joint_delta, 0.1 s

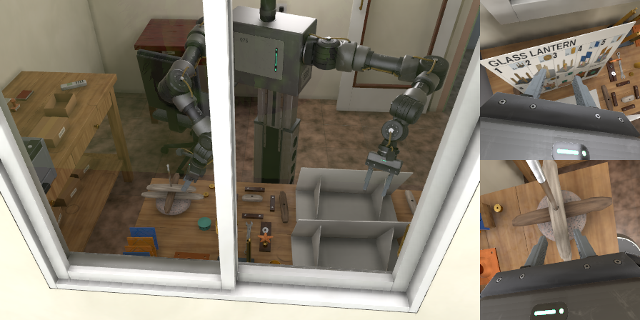R joints 83 -5 -133 80 -73 -12 67, 515 -154 126, 19 -42 -88, -92 -40 -1, 52. L joints 89 96 -96 113 -53 -9 -80, 433 577 325, 51 -4 -86, -7 -100 0, 52. Torso joints 917. Base. Camera 1566 638 1323, -69 -35 -64, -45 90 -1

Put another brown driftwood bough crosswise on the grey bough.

R519466506529485486483500 L500500500499500500500500 B500500500
